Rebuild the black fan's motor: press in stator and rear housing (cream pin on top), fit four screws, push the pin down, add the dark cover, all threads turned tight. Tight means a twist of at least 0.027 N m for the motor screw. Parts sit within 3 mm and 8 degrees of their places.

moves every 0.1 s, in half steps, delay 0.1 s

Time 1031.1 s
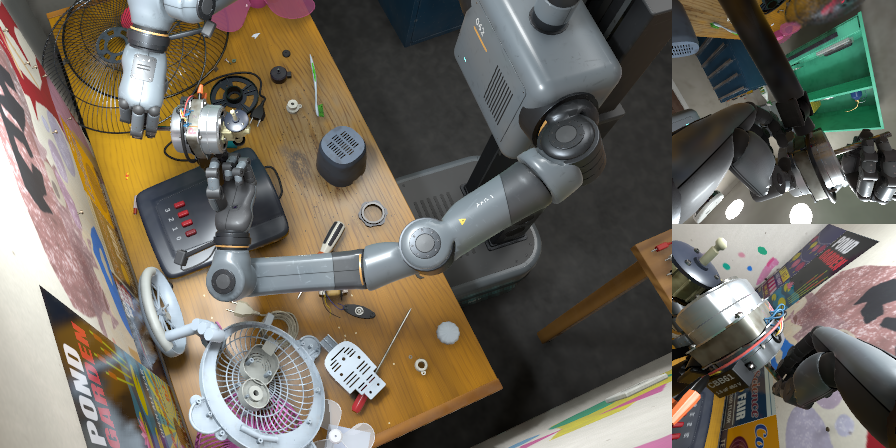C568 R432746390475595480497478402001t517536623i524554624m506553624r486543556e503735481 L462756382480418554471452417005t518469608i525439609m506456575r487459567e553769346

hold
hold
L510512495495502501500
L518524490488502504500
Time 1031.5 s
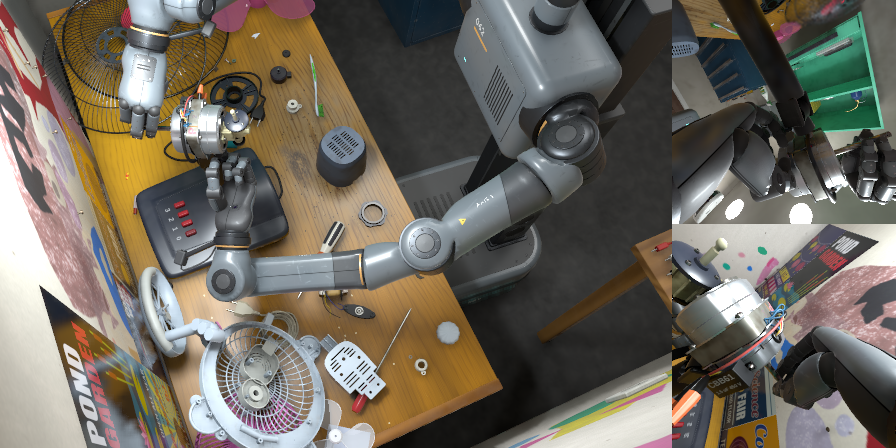C568 R432746390475595480497478402001t517536623i524554624m506553624r486543556e503735481 L462757382481419555471451418005t518469608i525439609m506456575r487459567e553769346

L518522490479482511500
R500498500 L512510491468460518500
L513502489460452523500
L513502489457452525500
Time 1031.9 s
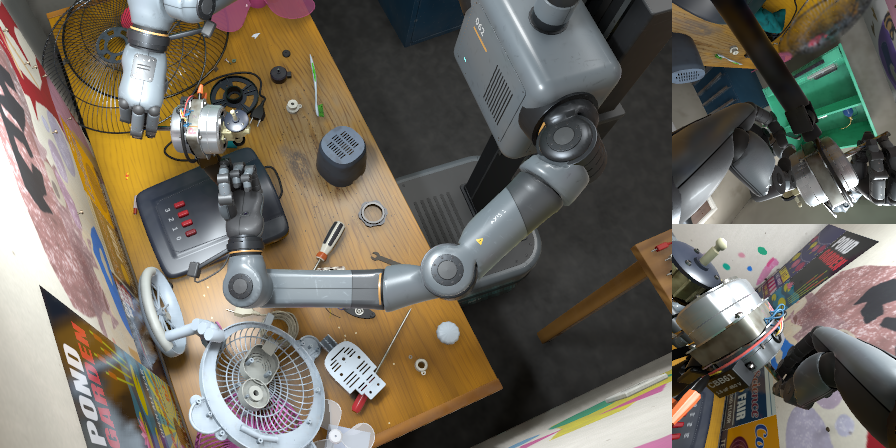C568 R432746390475595480497478402001t516536623i524554624m506553624r486543556e503735481 L465761380476429566496433426005t518469608i525439609m506456575r487459567e566769330

L512502491454454526500
L512500491452456525500
L511498490454458526500
L511500490454458526500
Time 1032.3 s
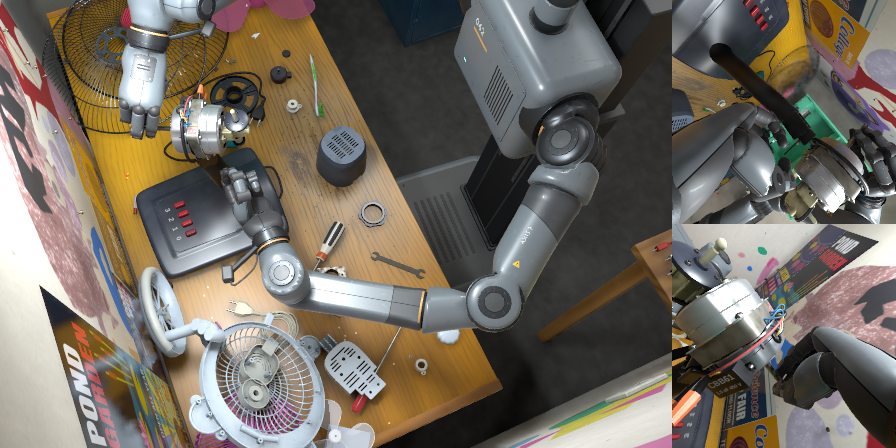C568 R432746390475595480497478402001t516536623i524554624m506553624r486543556e503735481 L467762378465448578531415457005t518469608i525439609m506456575r487459567e581765319

L508500491454460526500
L508498491453460528500
L508498491452460529500
L507498492454462530500
